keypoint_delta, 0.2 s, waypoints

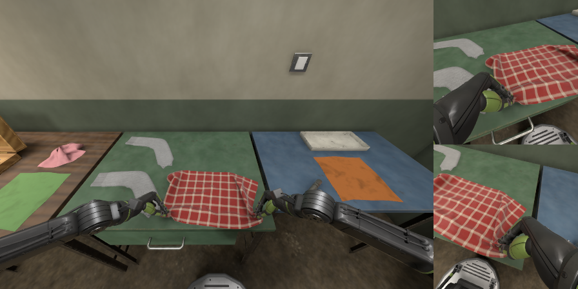R 157 550 240, -46 86 -21, 0 23 97, 0, tips 15 38 125, 23 49 125, 7 48 126, -10 43 56, -22 41 51. L -200 552 245, 50 86 -8, 1 -10 -99, 0, tips 17 -41 126, 24 -49 125, 7 -51 125, -10 -43 56, -22 -42 51. Base. Head 0 41. Camera 1411, 0 66 75, 100 0 0

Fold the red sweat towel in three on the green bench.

R500500500500499496500501505t502518493i497491497m499493495r500500500l501499501 L500499500499501501499501501t500479492i497508497m499507497r500500500l501501501 B500500500 E503500
